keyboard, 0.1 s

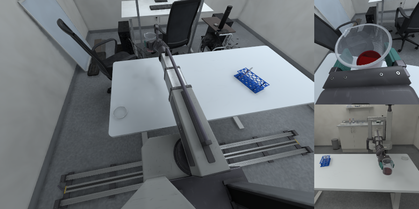R -49 442 836, -44 25 86, 89 -1 45, 81. Base. Camera 1376, 0 85 52, 100 0 0

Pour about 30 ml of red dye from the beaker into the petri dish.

> x7
